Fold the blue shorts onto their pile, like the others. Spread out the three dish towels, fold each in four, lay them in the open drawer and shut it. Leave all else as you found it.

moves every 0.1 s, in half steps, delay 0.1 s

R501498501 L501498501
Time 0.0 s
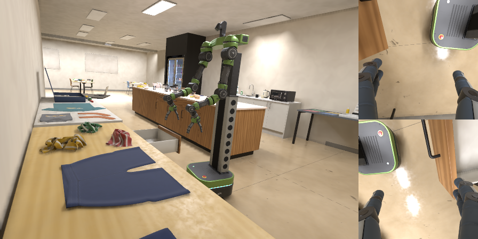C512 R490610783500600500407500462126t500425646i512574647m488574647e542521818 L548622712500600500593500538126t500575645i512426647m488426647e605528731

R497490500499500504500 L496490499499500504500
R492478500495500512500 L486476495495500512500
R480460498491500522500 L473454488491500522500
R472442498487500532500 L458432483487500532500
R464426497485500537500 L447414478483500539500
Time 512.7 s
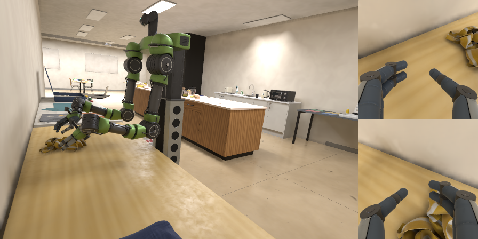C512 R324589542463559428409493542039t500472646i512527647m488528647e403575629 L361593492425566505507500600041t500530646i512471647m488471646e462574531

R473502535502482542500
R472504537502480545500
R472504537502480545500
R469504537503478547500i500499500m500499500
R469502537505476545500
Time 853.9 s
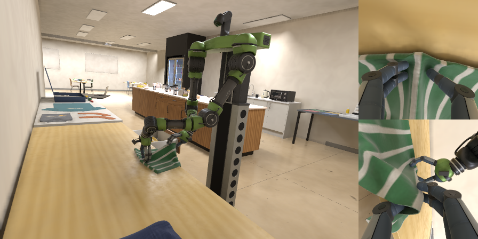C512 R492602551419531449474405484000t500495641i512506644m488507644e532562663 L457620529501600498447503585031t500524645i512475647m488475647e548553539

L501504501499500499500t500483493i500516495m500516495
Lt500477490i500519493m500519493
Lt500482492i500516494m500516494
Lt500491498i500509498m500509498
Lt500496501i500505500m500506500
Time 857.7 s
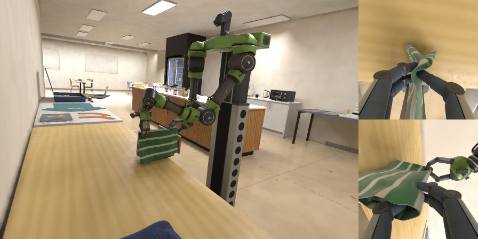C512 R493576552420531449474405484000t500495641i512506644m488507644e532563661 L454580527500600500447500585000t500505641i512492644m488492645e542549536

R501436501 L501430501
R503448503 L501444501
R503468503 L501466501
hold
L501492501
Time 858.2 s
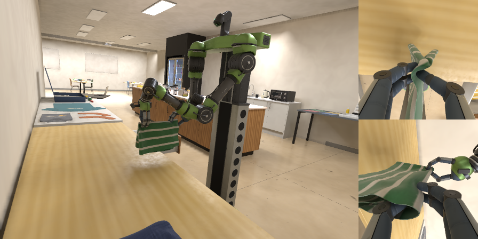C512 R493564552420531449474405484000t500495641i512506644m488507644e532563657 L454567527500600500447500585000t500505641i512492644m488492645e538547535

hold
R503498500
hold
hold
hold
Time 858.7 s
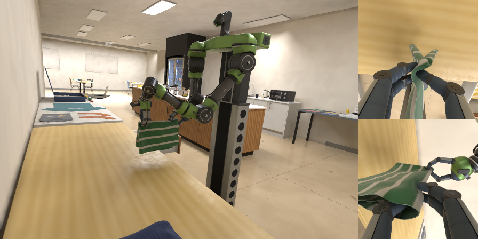C512 R493564552419531449474405484000t500495641i512506644m488507644e532563656 L454566527500600500447500585000t500505641i512492644m488492645e538546535

hold
hold
hold
hold
hold
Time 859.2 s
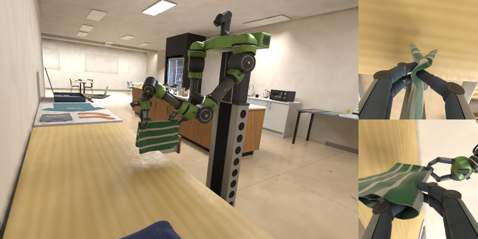C512 R493564552419531449474405484000t500495641i512506644m488507644e532563656 L454567527500600500447500585000t500505641i512492644m488492645e538546535

R501500501501500499500
hold
hold
hold
hold
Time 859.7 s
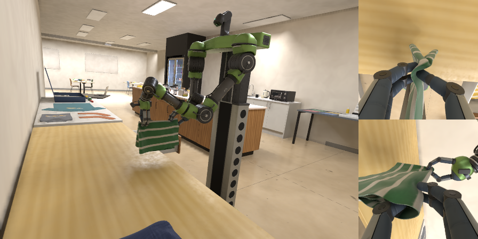C512 R493564552420532450473405483000t500495641i512506644m488507644e532563656 L454567527500600500447500585000t500505641i512492644m488492645e538546535

hold
hold
B500500499
B502500495
B505499489
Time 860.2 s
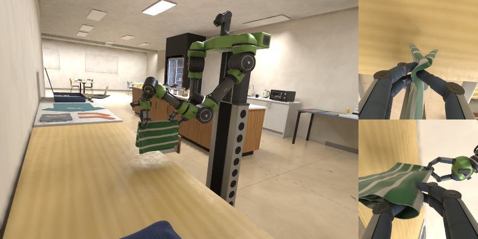C512 R493564552420532450473405483000t500495641i512506644m488507644e532563656 L454567527500600500447500585000t500505641i512492644m488492645e538546535

R501498501 B509498481
B513497474
B517496466
B520495460
B523495453
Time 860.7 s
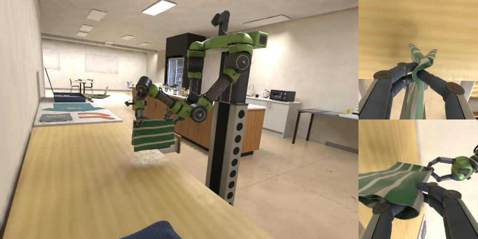C512 R482564557415532457472405486000t500495641i512506644m488507644e530564658 L441567537500600500455500589000t500505641i512492644m488492645e524546537

B526494447
B528493440
B530492435
B533491430
L501498501 B536491426
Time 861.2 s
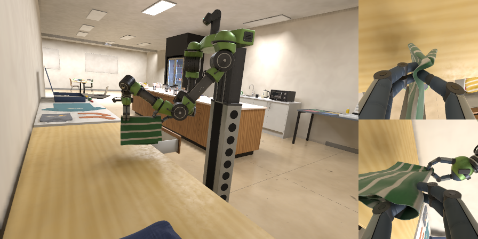C512 R459564574408532475469405492000t500495641i512506644m488507644e527564664 L415567563500600500474500597000t500505641i512492644m488492645e495546547

B537490422
B538490419
B540489416
B541489414
B542488413
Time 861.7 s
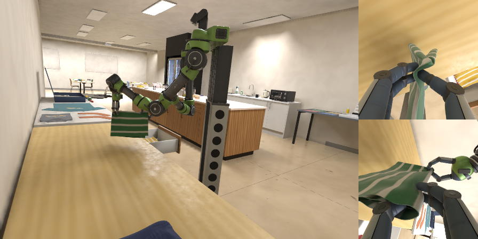C512 R437564601405532500468405500000t500495641i512506644m488507644e525563670 L391566601500600500500500600000t500505640i512492644m488492645e467546563

B542488412
Rm500484492 B542488411
B542489411
B541489413
B541489415
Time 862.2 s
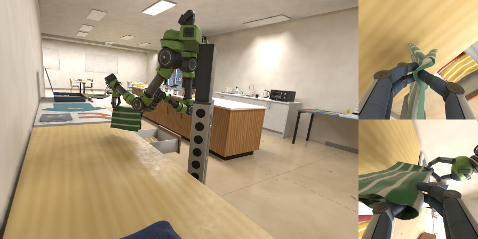C512 R420564642410532529470405510000t500495641i512506644m488506644e525563679 L376567656500600500531500595000t500505640i512492644m488492645e437546596

B539489417
B538490420
B536490423
B535491428
B533492432
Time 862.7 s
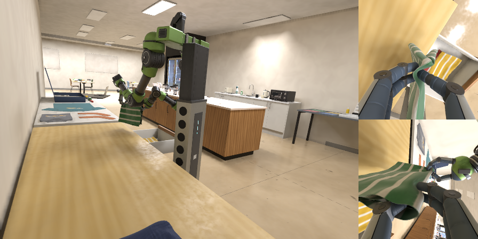C512 R416564685424532556475405519000t500495641i512506644m488506644e529563688 L379567713500600500560500580000t500505640i512492644m488492645e417546640

B530493437
Rt500518490 B527493443
B524494449
Ri500485492 B521495455
B518496462
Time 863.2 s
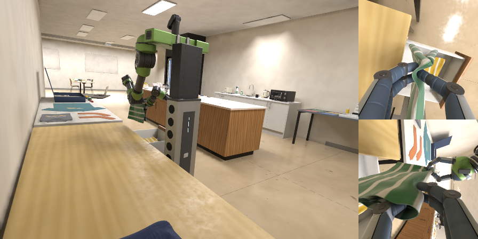C512 R422564714437532571479405524000t500495641i512506644m488506644e532563692 L391567748500600500575500566000t500505640i512492644m488492645e413547668

Lt500484491 B515497469
B512497476
B508498484
B504499492
hold
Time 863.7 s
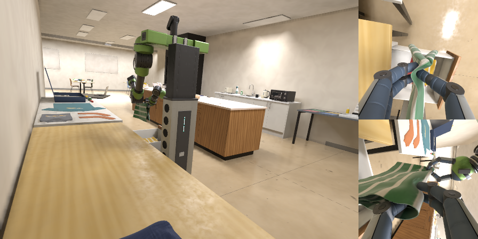C512 R426564725444532576481405526000t500495641i512506644m488506644e533563694 L399567762500600500581500559000t500505640i512492644m488492645e413547678

hold
hold
hold
hold
hold
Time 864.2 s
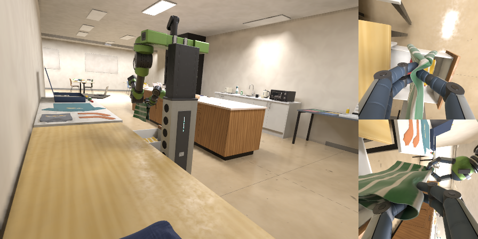C512 R426564725444532577482405526000t500495641i512506644m488506644e533563694 L399566762500600500581500559000t500505640i512492644m488492645e413546679

hold
hold
hold
hold
hold
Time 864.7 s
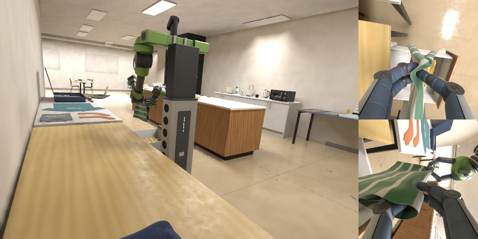C512 R426564725444532577482405526000t500495641i512506644m488506644e533563694 L399566762500600500581500559000t500505640i512492644m488492645e413546679

hold
hold
hold
hold
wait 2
R505510488 L507510490501500501500
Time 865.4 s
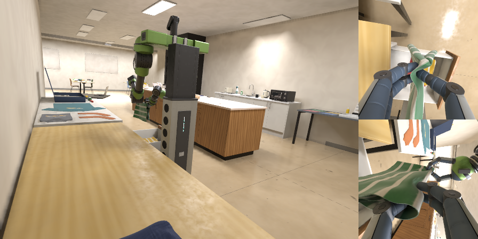C512 R426564726444532577482405526000t500495641i512506644m488506644e533563694 L399566763500600500581500559000t500505640i512492644m488492645e413546679

R510522480499502501500 L512522481503502503500
R518542465497504500500 L523540466505504507500
R523554454496504502500 L531554458506504508500
R529564445496504502500 L536564452507504510500
R530568443496504502500 L537568447507504510500
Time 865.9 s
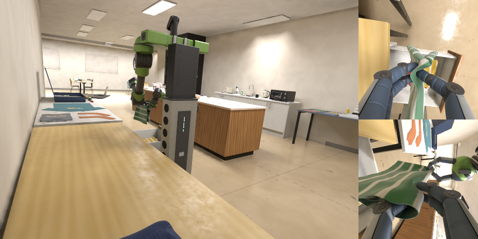C512 R429570720445532577483405527000t500495641i512506644m488506644e536563695 L402573758497600503582501557000t500505640i512492644m488492645e416550673

R531570442494504500500 L537570447507504510500
R530570443494504500500 L536570446507506510500
R529570442494504500500 L537570447507506510500
R529570442494504500500 L535570448507506510500
R519568441492504500500 L525568447505504510500
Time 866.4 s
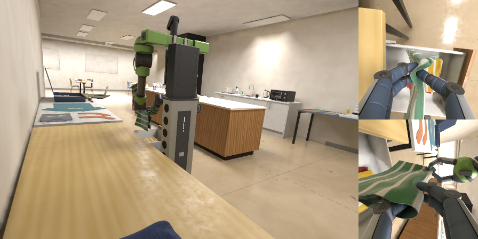C512 R435585708447535578484406531000t500495641i512506644m488506644e541562700 L410588747490599508584504555000t500505640i512492644m488492645e424560654

R507564442489502500500 L512564443505502510500
R489560441484502499500 L493562442502502510500
R476556440481500497500 L478558442502500510500
R468554441480498495500 L468558441499500510500
R462554441479498497500 L464556442499500510500
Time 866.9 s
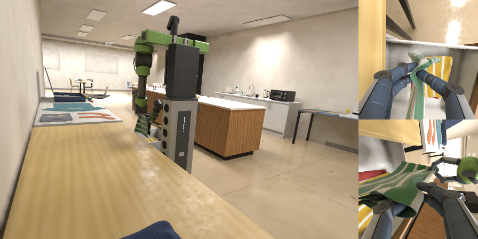C512 R434597698449541575484409539000t500495641i512506644m488507644e538562700 L409599737484598510584508554000t500505640i512492644m488492645e428563643

R465554446479498497500 L465556446499500510500
R467554453479498497500 L467556453499500510500
R469554460479498497500 L469556460499500510500
R470556467477496498500 L470556467498498511500
R476554476480496498500m500483492 L476556476
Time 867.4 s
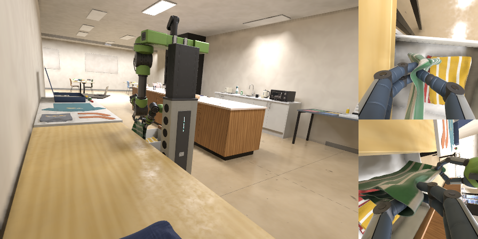C512 R426608689449552568482416551000t500495641i512506644m488507644e530564697 L402611728478597510583513554000t500505640i512492644m488492645e430564634

R484552482480496498500 L484552482498498509500
R498544493484498499500 L495546493498500509500
R511534502486498501500 L510536504
R529524513489498500500 L528524514499500507500
R539514522489498500500 L538514524499500507500
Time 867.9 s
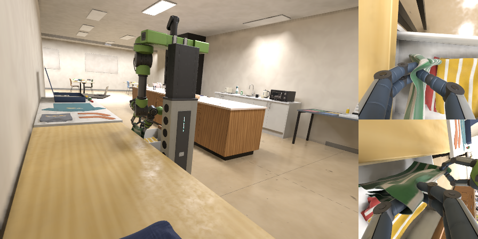C512 R425618687448560560480423560000t500496641i512506644m488506645e530564696 L400621726473596508582519554000t500505640i512492644m488492645e431564631

R548508528490498502500 L547508529499500507500
R551504530490498502500 L548504530499500507500
R546502526 L544504526
R536500520496500502500t500518489 L535502521499500504500
R523500510497500500500 L522500512
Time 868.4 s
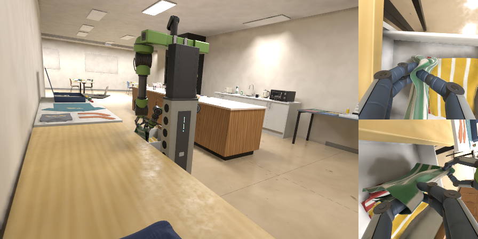C512 R433619692447563556480426565000t500496641i512506644m488506645e541562699 L409622731468595506581523554000t500505640i512492644m488492645e431564634

hold
R506500500
hold
hold
hold
